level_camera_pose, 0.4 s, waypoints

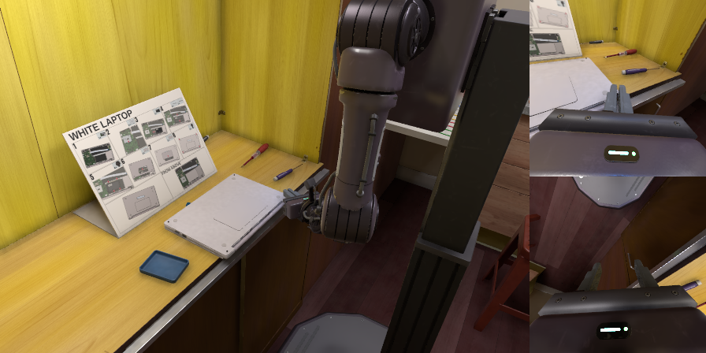R 308 685 1070, -3 99 17, -98 0 -18, 60. L 107 703 1017, -40 21 89, 91 -1 41, 4. Base. Camera 1501, 3 54 84, 100 -5 0
R577671517497599517402500482060 L527676504460521589591499541004 B500500500

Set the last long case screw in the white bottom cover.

L527676504460521589591500541006
